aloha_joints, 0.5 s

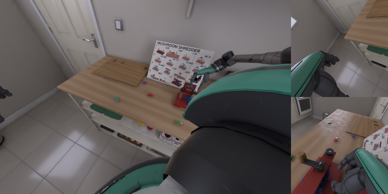R joints 43 101 -76 63 -19 81 102, 255 -595 118, -20 41 -89, 87 49 3, 18, tips 15 24 124, 15 70 125, 6 44 75, -10 40 67, -21 39 60. L joints 54 42 -30 118 45 -105 42, 486 189 280, 0 0 -100, -100 0 0, 96, tips 15 12 123, 21 -106 124, 4 -106 125, -13 -107 122, -28 -104 102. Torso joints 349. Base. Head -37 46. Camera 79 -49 526, 53 -42 -74, -60 -80 2
[0.943, 0.725, -0.530, 2.059, 0.785, -1.825, 0.730, 1.00, 0.015, 0.012, 0.123, 0.021, -0.106, 0.124, 0.004, -0.106, 0.125, -0.013, -0.107, 0.122, -0.028, -0.104, 0.102, 0.746, 1.755, -1.335, 1.092, -0.333, 1.405, 1.778, 0.19, 0.015, 0.024, 0.124, 0.015, 0.070, 0.125, 0.006, 0.044, 0.075, -0.010, 0.040, 0.067, -0.021, 0.039, 0.060, 0.349, 0.000, 0.000, 0.000, -0.647, 0.802]

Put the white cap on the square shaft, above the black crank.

[0.943, 0.725, -0.530, 2.059, 0.785, -1.825, 0.730, 1.00, 0.015, 0.012, 0.123, 0.021, -0.106, 0.124, 0.004, -0.106, 0.125, -0.013, -0.107, 0.122, -0.028, -0.104, 0.102, 0.697, 1.614, -1.385, 0.934, -0.284, 1.423, 1.705, 0.20, 0.015, 0.023, 0.124, 0.015, 0.070, 0.125, 0.006, 0.044, 0.074, -0.010, 0.039, 0.066, -0.021, 0.039, 0.060, 0.349, 0.000, 0.000, 0.000, -0.649, 0.800]
